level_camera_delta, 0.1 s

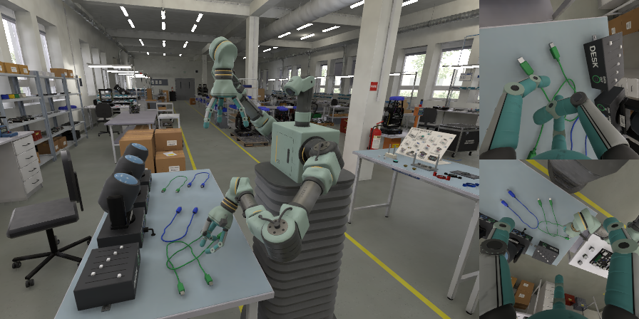R -55 129 895, 0 100 0, 28 0 -96, 142, tips 0 -82 147, 71 41 147, -71 41 147. L -121 535 732, -54 77 -34, -65 -64 -41, 36, tips 0 -28 102, 21 -13 147, -21 -12 147. Base. Camera 1505, 0 29 96, 100 -1 0

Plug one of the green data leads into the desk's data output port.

R500500500500500500500 L499509501499463500501t500499500i500500500m500500500 B500500500
